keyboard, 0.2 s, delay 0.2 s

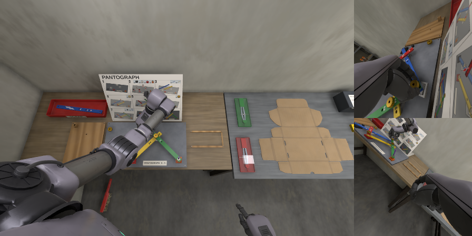R 273 773 -137, 0 100 0, -18 0 98, 0, tips 33 78 95, 26 110 121, 5 40 64, -11 37 59, -27 36 54. L -182 890 323, 0 100 0, 72 0 69, 17, tips 15 -30 124, 22 -62 125, 5 -63 125, -12 -41 57, -27 -39 53. Base. Head 35 68. Camera 939, 0 93 38, 100 0 0

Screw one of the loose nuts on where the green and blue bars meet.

L> e23 x15 thumb 1 -6 -3 index 0 3 -1 middle 0 3 -2 little 0 -1 -1
